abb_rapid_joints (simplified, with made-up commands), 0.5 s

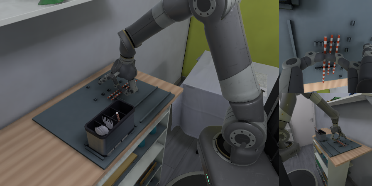R joints 27 21 -19 110 0 49 -30, 462 -364 56, 14 -9 -99, 80 -58 17, 0, tips 0 -14 158, 30 111 168, 0 9 160, -30 109 169. Torso joints 566. Base. Camera 404 475 681, -3 -80 -60, -100 2 2
MoveAbsJ [27.1,20.6,-19.1,109.8,0.4,48.5,-30.3], v10, fine, tool0;
g_MoveTo 0.0;
Set_thumb [0.0,-13.9,158.0];
Set_index [30.3,111.0,168.2];
Set_middle [0.0,8.6,160.2];
Set_ring [-30.3,109.3,168.5];
Set_torso [566.2];
Set_base [0.0,0.0,0.0];

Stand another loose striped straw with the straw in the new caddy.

MoveAbsJ [43.0,17.1,-13.2,106.0,13.1,72.0,-57.8], v150, fine, tool0;
Set_thumb [0.0,-9.4,155.0];
Set_index [30.3,101.2,173.1];
Set_middle [0.0,1.3,156.0];
Set_ring [-30.3,98.2,175.5];
